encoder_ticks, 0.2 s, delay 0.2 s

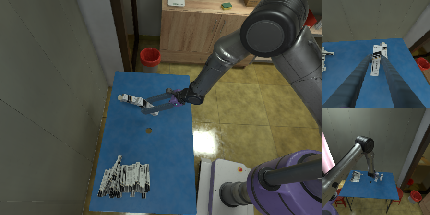R joints -65 56 116 -18 -30 0, 327 802 146, 11 61 -78, 99 -12 5, 41. Torso joints 336. Camera -198 653 1167, 46 5 -88, 21 -98 5
1304,2683,3363,1842,1704,2048,41,336

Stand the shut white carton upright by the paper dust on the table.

1440,2758,3484,1698,1357,1983,40,336
